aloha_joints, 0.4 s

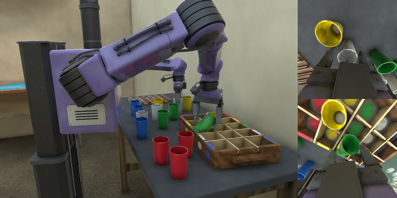R joints 119 13 59 96 -40 -77 42, 466 2 102, 0 2 -100, 75 -66 -1, 77. L joints 71 85 105 110 -59 -106 43, 441 419 68, 0 0 -100, -26 -97 0, 74. Torso joints 689. Base. Camera 183 -761 384, 7 97 -24, 100 -8 -3
[1.247, 1.476, 1.834, 1.914, -1.034, -1.851, 0.758, 0.79, 2.079, 0.222, 1.036, 1.672, -0.692, -1.344, 0.732, 0.82, 0.689, 0.000, 0.000, 0.000]

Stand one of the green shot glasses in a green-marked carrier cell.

[1.250, 1.477, 1.835, 1.916, -1.031, -1.855, 0.760, 0.79, 2.108, 0.160, 1.021, 1.581, -0.592, -1.400, 0.808, 0.85, 0.689, 0.000, 0.000, 0.000]
